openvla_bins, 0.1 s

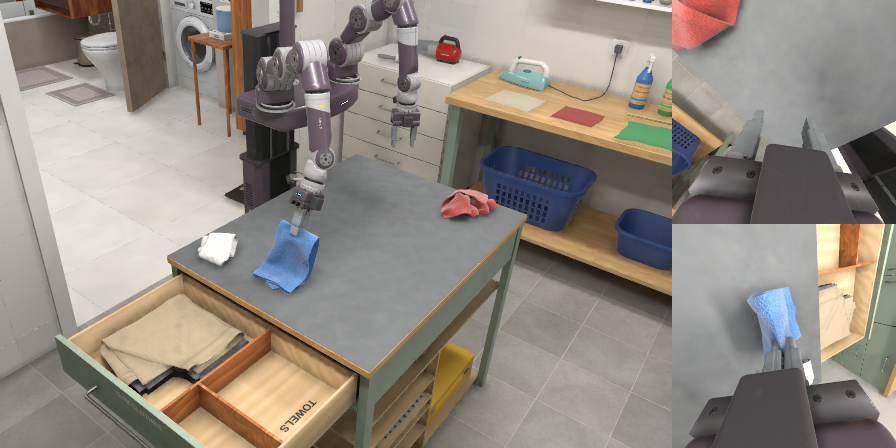R -113 20 1725, -33 93 15, -52 -4 -86, 8. L 238 -290 2143, -4 85 52, -99 2 -11, 56. Base. Camera 1911, 4 -85 -52

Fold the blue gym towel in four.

132 131 136 123 126 131 12 128 128 128 128 128 128 153 128 128 128
